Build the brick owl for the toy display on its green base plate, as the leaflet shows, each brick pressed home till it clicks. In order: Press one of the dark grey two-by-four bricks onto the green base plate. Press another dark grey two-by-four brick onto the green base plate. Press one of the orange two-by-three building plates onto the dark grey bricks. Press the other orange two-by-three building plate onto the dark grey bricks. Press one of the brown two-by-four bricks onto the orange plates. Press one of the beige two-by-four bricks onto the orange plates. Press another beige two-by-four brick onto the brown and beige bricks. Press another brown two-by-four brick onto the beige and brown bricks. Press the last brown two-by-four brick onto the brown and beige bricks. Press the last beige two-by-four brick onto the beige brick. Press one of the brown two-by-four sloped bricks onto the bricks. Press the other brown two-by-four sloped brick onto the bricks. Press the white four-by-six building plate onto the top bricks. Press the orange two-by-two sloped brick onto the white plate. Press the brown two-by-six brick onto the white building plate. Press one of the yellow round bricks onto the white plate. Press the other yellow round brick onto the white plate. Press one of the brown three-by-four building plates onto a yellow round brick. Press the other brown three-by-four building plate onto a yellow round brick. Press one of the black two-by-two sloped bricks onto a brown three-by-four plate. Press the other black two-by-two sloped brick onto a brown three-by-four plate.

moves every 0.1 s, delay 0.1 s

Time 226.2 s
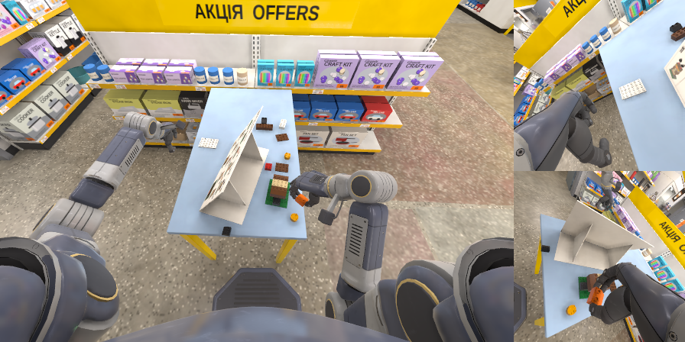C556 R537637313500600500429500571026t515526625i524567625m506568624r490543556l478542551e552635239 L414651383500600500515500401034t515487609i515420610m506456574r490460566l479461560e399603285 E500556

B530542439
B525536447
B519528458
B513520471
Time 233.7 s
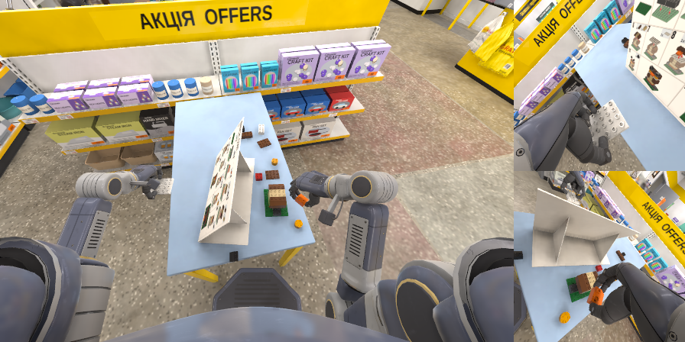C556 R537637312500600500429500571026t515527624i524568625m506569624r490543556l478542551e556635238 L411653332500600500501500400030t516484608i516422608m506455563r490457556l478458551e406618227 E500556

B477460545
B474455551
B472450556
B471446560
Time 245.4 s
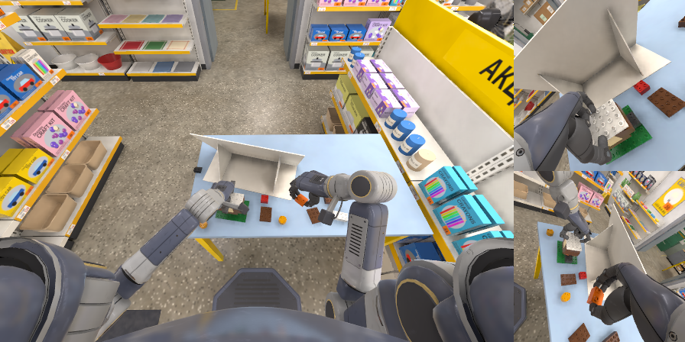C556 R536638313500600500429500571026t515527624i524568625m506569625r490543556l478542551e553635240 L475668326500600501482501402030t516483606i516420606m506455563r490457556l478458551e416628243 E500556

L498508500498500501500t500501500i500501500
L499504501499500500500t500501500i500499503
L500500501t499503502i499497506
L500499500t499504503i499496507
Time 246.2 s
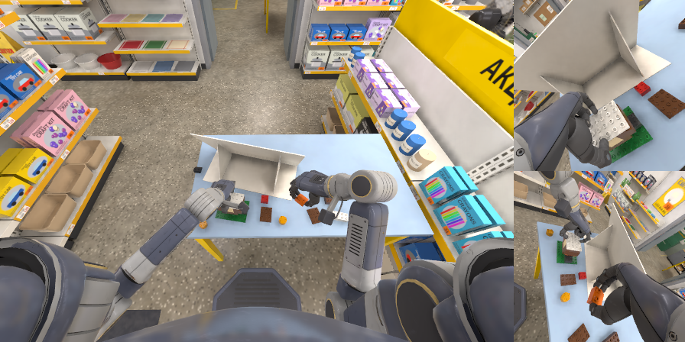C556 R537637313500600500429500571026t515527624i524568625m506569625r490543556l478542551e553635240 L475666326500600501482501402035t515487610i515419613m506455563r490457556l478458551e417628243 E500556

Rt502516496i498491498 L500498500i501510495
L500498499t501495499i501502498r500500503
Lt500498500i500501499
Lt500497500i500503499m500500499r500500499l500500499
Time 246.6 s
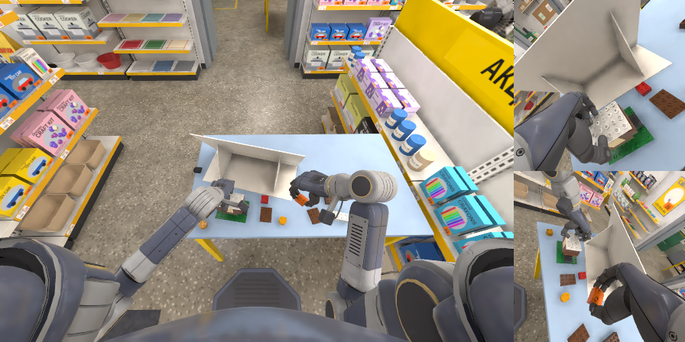C556 R537637313500600500429500571027t515527624i524568625m506569625r490543556l478542551e554635239 L475665325500600500482500402025t516482606i517427608m506456574r490460566l479461560e417628242 E500556

Lt500499500i500502500m500501500r500500501l500499500
Li500502500r500501500
Lt501499500i500500501r500500501l500500501
L500501499t500498499i500503499m500500499r500500499l501500500
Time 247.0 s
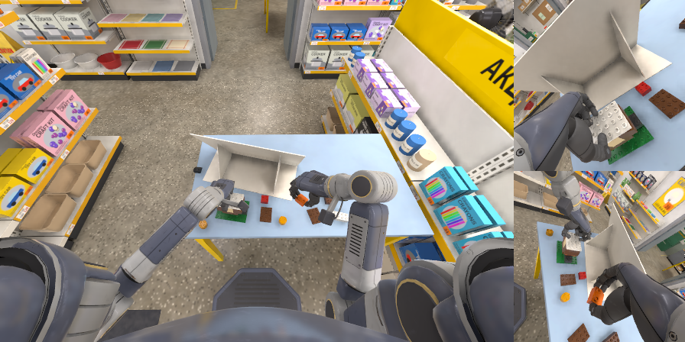C556 R537637313500600500429500571027t515527624i523568625m506569625r490543556l478542551e553635239 L475665325500600500482500402021t516479606i517429608m506457574r490460566l479461560e417628243 E500556

L500503498t500499500i500499500m500499500r500499500
L500505499i500499500
L500506499
L500508499
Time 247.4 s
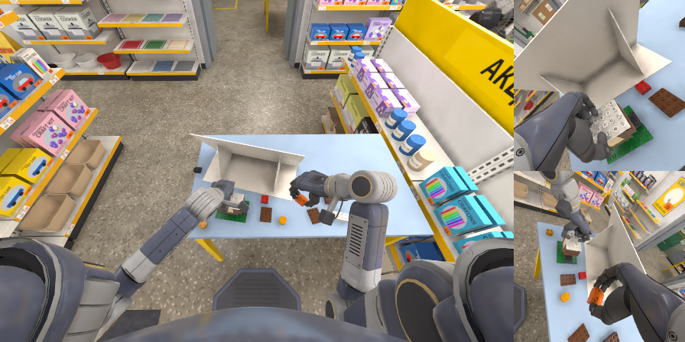C556 R537637313500600500429500571027t515527624i523568625m506569625r490543556l478542551e553635239 L475667325500600500482500402020t516478606i517429607m506456574r490459566l479461560e417628243 E500556

L498513498
L497517498499500501500
L497520499498500502500
L496522500t501498501i500502501m500500499r500500499l500500499
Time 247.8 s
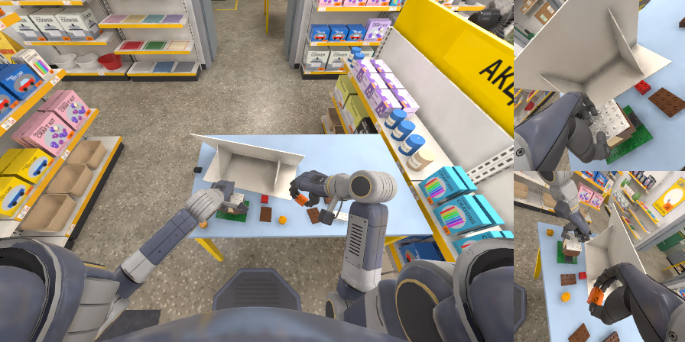C556 R536637313500600500429500571027t515527624i523568625m506569625r490543556l478542551e553635240 L474668326500600501482501402020t516477604i517428605m506456574r490459566l479461560e415628244 E500556

L496524500497500501500t501496501i501505501m500500497r500500497l500500497
L495524500t501493501i501508500
Lt501494501i501508500m500500497r500500497
Lt501496502m500500497r500500497l500500498
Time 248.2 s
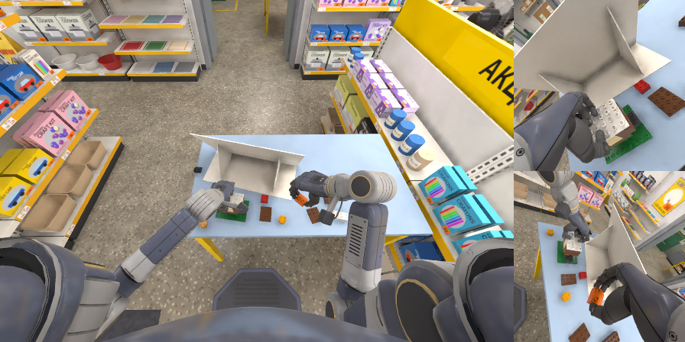C556 R536638314500600500429500571027t515527624i523568625m506569625r490543556l478542551e553635240 L474669326500600500481500402012t516472601i518433605m506456571r490459563l479461557e415628244 E500556

Li500502501m500500497l500500498
Lt501500504i499500502m500500497r500500497l501499498
L495522501t501502506i499499503m500500497r500500497l500499498
L495523500t501505506i499498503r500499498
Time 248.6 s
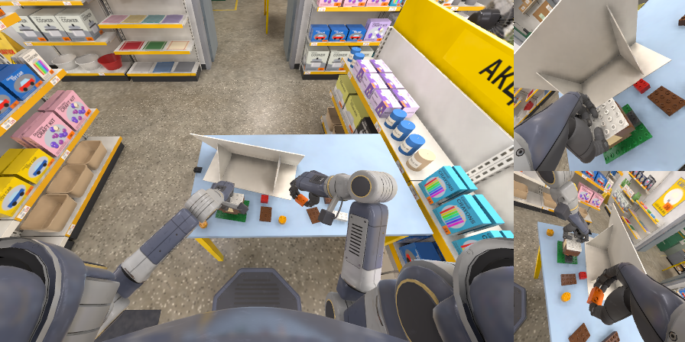C556 R536637314500600500429500571027t515527624i523568625m506569625r490543556l478542551e553635240 L474669326500600501481501402009t517469600i518434604m506456567r490460559l479460554e415627244 E500556

Li499497503r500499500
Lm500500502r500499502l500500502
Lm500500503r500500503l500501502
Lt500506506i499496504m500500504l500501503
L495522500r500501502
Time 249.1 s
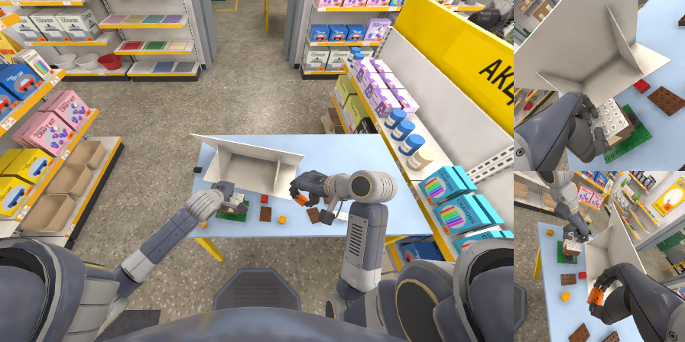C556 R536637314500600500429500571027t515527624i523568625m506569625r490543556l478542551e553635240 L474669326501600500481501402010t517470600i518434604m506456569r490459562l478460556e415627244 E500556

L497516500m500500502r500500502l501500502
L498509500499500501500m500500502
L500503501r500500502
L501497500500500500500t500506504l500500501e504501498
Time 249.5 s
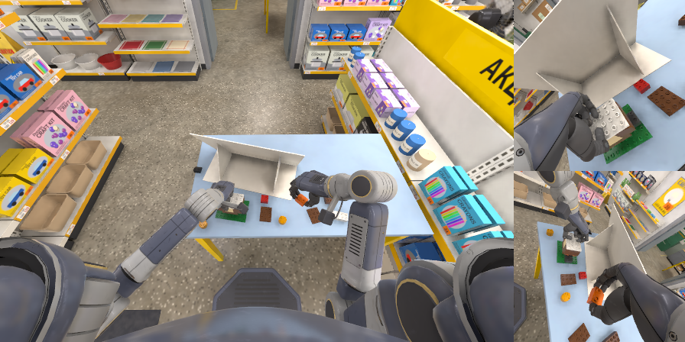C556 R536637313500600500429500571027t515527624i523568625m506569625r490543556l478542551e553635240 L474668326500600500481500402010t517470602i518434605m507456572r490459564l479460558e415627243 E500556

L501497499t500506503i499495502m500500501
L501497499t500507503i499493502m500500502r500500501l500501501
Lt500506502i499494501r500500501l500500501
Ll500500501
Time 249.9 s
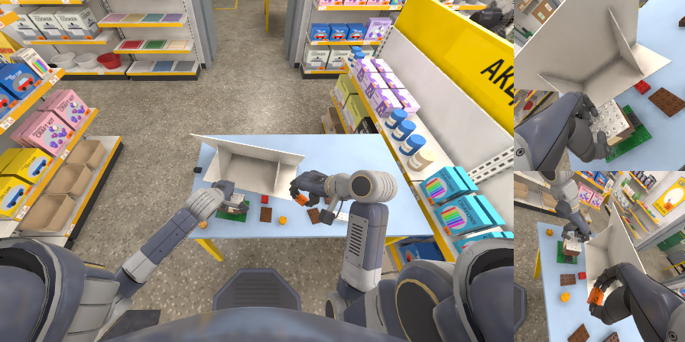C556 R537637313500600500429500571027t515527624i523568625m506569625r490543556l478542551e553635239 L475667325500600500481500402021t517478606i517428608m506456574r491459565l479461559e417628242 E500556

Li500497500l500500501
hold
L500498499
L500496499
L500494499i500501500
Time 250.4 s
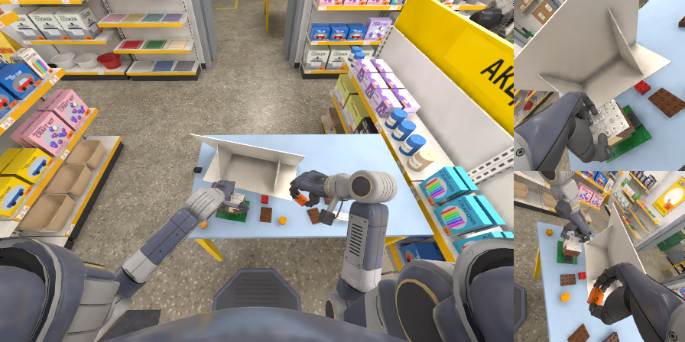C556 R537637313500600500429500571027t515527624i523568625m506569625r490543556l478542551e553635239 L475667325500600500481500402024t517480607i517425608m506456574r491459566l479461560e417628242 E500556

L500493499
Rt501516496
hold
hold
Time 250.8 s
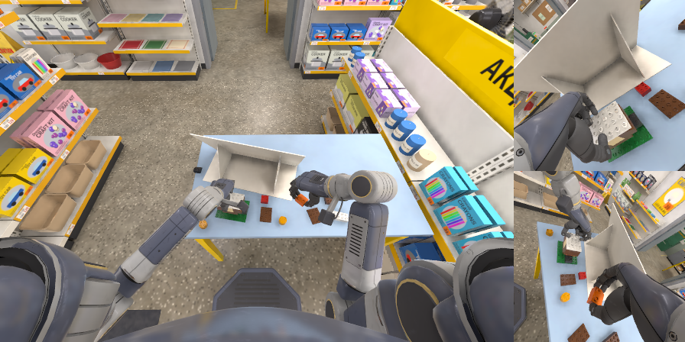C556 R537637313500600500429500571027t515527624i523568625m506569625r490543556l478542551e553635239 L475665325500600500481500402024t517480607i517426608m506456574r491459566l479461560e417628243 E500556

R487503503500496500500 L495489502
R472507508500492500500 L488477506
R460511513500488500500 L477472513
R451513515500485500500 L467471518
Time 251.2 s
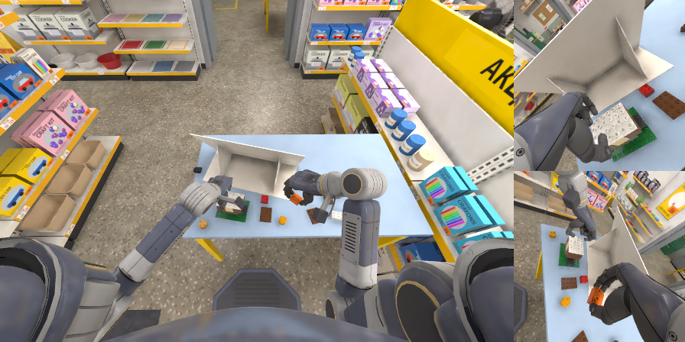C556 R528640316500600499424500564027t515527624i523568625m506569625r490543556l478542551e554635243 L471658327500600500481500402024t517480607i517426608m506456574r491459566l479461560e417628244 E500556

R446514516501484500500 L462472520
R445515516501484501500 L463473520
R445515516501484501500 L470478516501500500500
R445514516501484501500 L479484511
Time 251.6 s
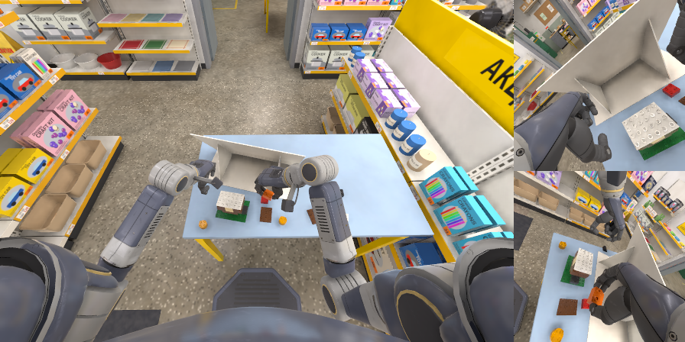C556 R508646322500600499411501546027t515527624i523568625m506569625r490543556l478542551e554635252 L457647335500600500481500402024t517480607i517426608m506456574r491459566l479461560e412625249 E500556

R447514516501484501500 L489491505
R451513515501485501500
R460510512501488501500
R471507508501491501500
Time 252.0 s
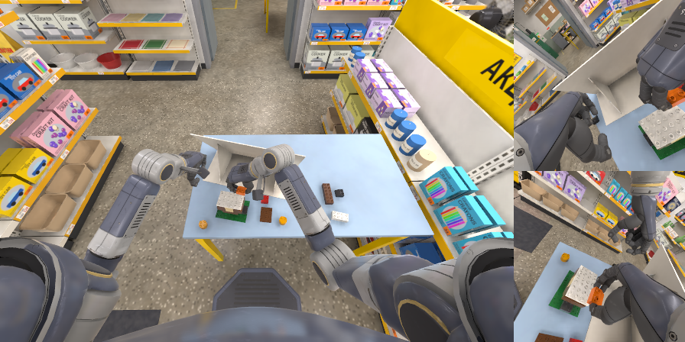C556 R482653329501600500402501521027t515527624i523568625m506569625r490543556l478542551e548630270 L451643338500600500481500402024t517480607i517426608m506456574r491459566l479461560e409623251 E500556

R485503504
R497500501500499501500
R501499499
hold
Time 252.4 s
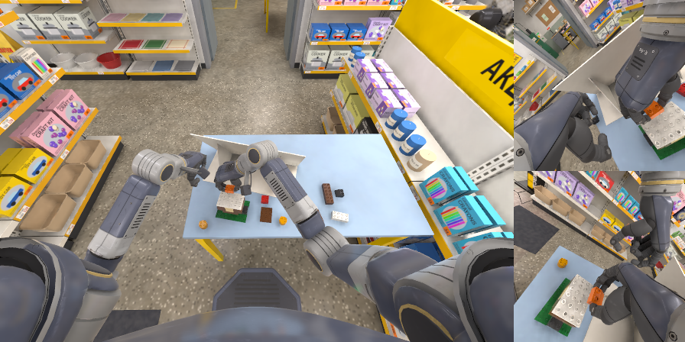C556 R476654331500600500401500516027t515527624i523568625m506569625r490543556l478542551e546629273 L451643338500600500481500402024t517480607i517426608m506456574r491459566l479461560e409623251 E500556

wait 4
L501499499
hold
hold
R503507501500502499500t501520495i499489497m500491497
R505514502501504499500t503531489i498484495m500486494
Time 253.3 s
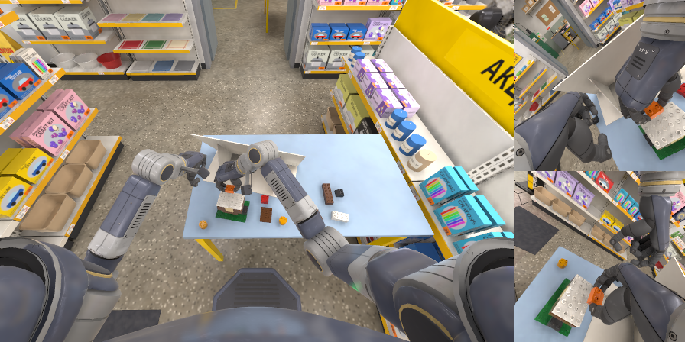C556 R476654331500600500401500516026t515527624i523568625m506569625r490543556l478542551e546629273 L451643338500600500481500402024t517480607i517426608m506456574r491459566l479461560e409623251 E500556

R504515501t504534486i498482494m500484493
R502513499t504535486i498481494m499483493
R501508499
R500504499
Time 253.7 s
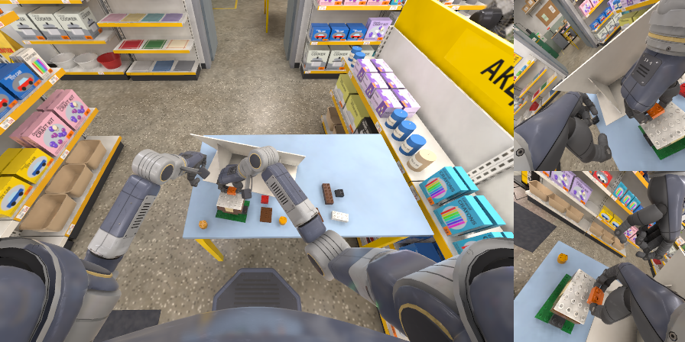C556 R477661332501600500402501519025t514527624i524567625m506568624r490543556l478542551e547630270 L451643338500600500481500402024t517480607i517426608m506456574r491459566l479461560e409623251 E500556

hold
R500500498
R501500498
R502500499
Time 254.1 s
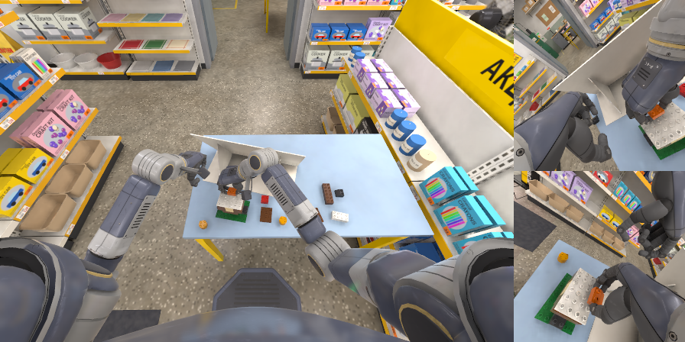C556 R477662332501600501402500519025t514527624i524567625m505568624r490543556l478542551e547630270 L451643338500600500481500402024t517480607i517426608m506456574r491459566l479461560e409623251 E500556

R502500500
R501500501
R501502500
R501504498
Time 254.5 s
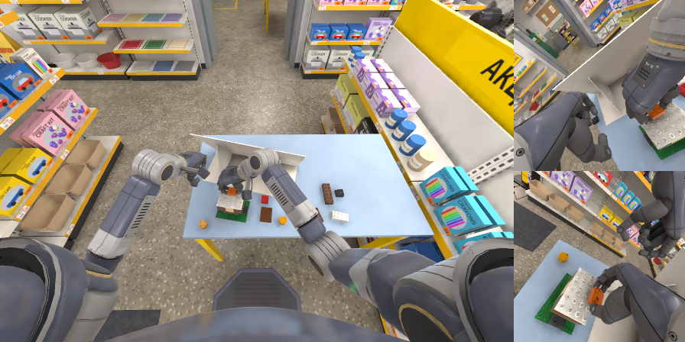C556 R477662332501600500402500519025t514527624i524567625m505568624r490543556l478542551e547630271 L451643338500600500481500402024t517480607i517426608m506456574r491459566l479461560e409623251 E500556

R501506496501500500500
R501508496502500499500
R501507496
hold
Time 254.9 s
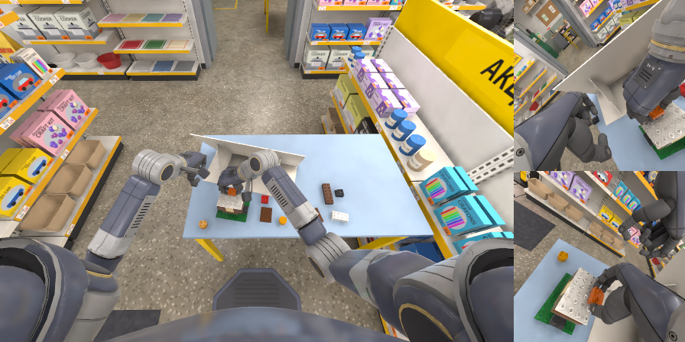C556 R477662332501600503402500519025t514527624i524567625m505568624r490543556l478542551e547630270 L451643338500600500481500402024t517480607i517426608m506456574r491459566l479461560e409623251 E500556

Rt506535486
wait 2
R501509496
R501511495
Rt505537484i498482494m500484494
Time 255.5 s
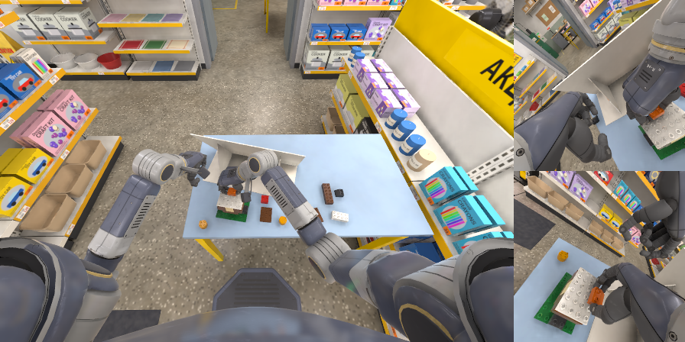C556 R477662332501600503402500520025t514527624i524567625m505568624r490543556l478542551e547630270 L451643339500600500481500402024t517480607i517426608m506456574r491459566l479461560e409623251 E500556

R501512495
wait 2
R501509496
R501505497
R501500498
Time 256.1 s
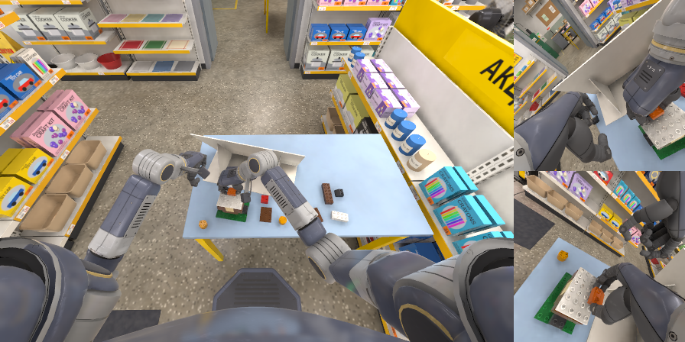C556 R477662332501600503402501520025t514527624i524567625m506568624r490543556l478542551e547630270 L451643339500600500481500402024t517480607i517426608m506456574r491459566l479461560e409623251 E500556

R501495499497500501500
R501494500
R501495500
hold
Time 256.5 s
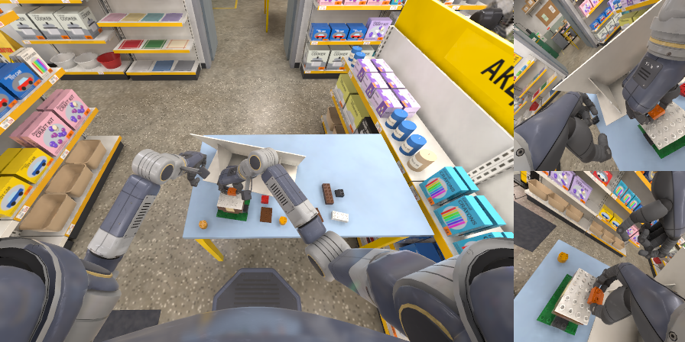C556 R477661332501600500402501520025t514528624i524567625m506568625r490543556l478542551e547630270 L451643338500600500481500402024t517480607i517426608m506456574r491459566l479461560e409623251 E500556

hold
hold
hold
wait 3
R500499500500499501500
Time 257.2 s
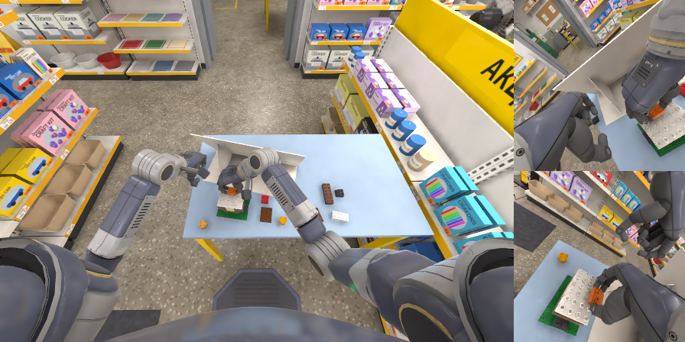C556 R477661332501600500402501520025t514528624i524567625m506568625r490543556l478542551e547630270 L451643338500600500481500402024t517480607i517426608m506456574r491459566l479461560e409623251 E500556

R499499501
R500501501
R500503500
R501503499
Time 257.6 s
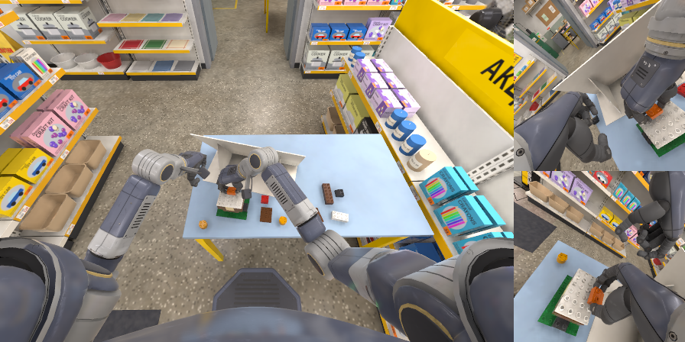C556 R477661333500600500402500519025t514528624i524567625m506569625r490543556l478542551e547629271 L451643338500600500481500402024t517480607i517426608m506456574r491459566l479461560e409623251 E500556

R501503499
R500502498
hold
R501500498
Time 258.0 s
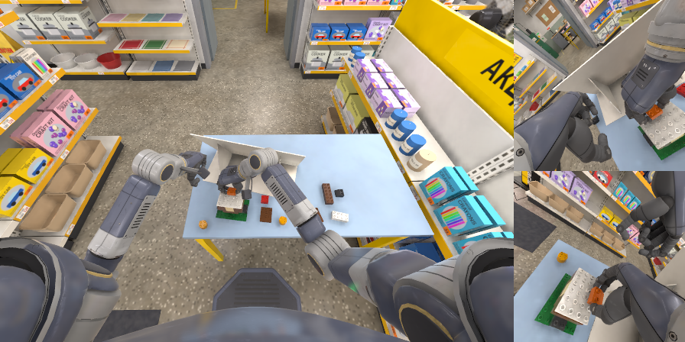C556 R476662333500600500402500519025t513528624i524567625m506569625r490543556l478542551e547630271 L451643338500600500481500402024t517480607i517426608m506456574r491459566l479461560e409623251 E500556

R503500499
R502500500
R500501501
R500503500
